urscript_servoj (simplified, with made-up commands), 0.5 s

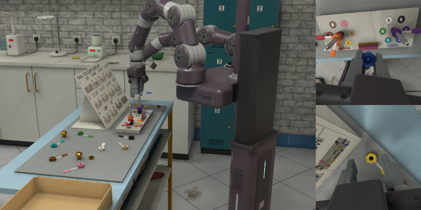R joints -10 78 7 39 -4 46 19, 654 -100 77, 17 -2 -98, -12 -99 0, 48. L joints -14 21 44 79 -1 37 30, 454 96 177, 0 1 -100, 25 -97 -1, 23. Torso joints 829. Base. Camera -841 1406 698, 63 -71 -31, -75 -66 -1
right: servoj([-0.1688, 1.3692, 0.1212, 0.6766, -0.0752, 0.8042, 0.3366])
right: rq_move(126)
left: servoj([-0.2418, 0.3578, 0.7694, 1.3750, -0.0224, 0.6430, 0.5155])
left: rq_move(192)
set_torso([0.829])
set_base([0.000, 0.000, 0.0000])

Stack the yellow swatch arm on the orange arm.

right: servoj([-0.1691, 1.3663, 0.1229, 0.6795, -0.0751, 0.8029, 0.3369])
left: servoj([-0.3516, 0.6039, 0.6443, 1.1267, -0.0105, 0.7604, 0.8757])
left: rq_move(208)
set_base([0.000, 0.000, 0.0002])
